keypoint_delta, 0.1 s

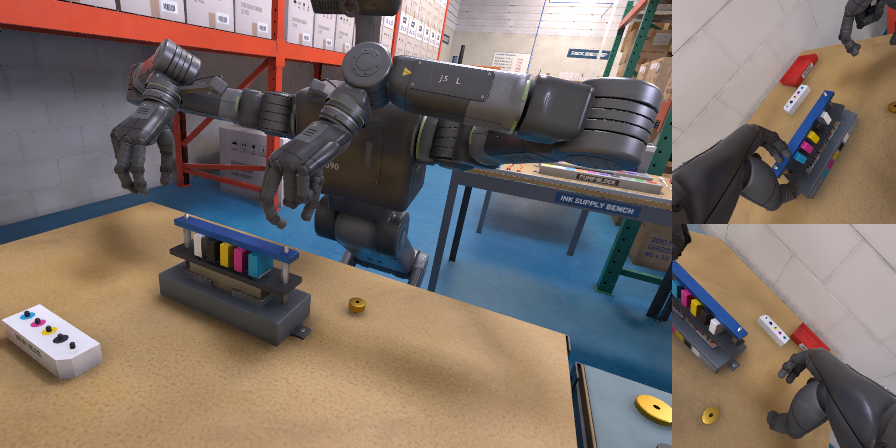R -310 213 648, 0 100 -1, -27 0 -96, 48, tips 15 15 124, 24 78 125, 6 78 125, -10 39 65, -22 39 59. L -45 200 513, -1 100 0, 79 1 62, 32, tips 15 -23 124, 24 -70 125, 6 -71 125, -10 -41 64, -22 -40 58. Base. Camera 1161, 3 38 93, 100 -9 0

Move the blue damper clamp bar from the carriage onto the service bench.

R484481493508501493489501510t500500500i500499500m500500500r500501501l500500500 L440503497493500514510501485t500500500i500500500m500501500r500500501l500500500 B500500500
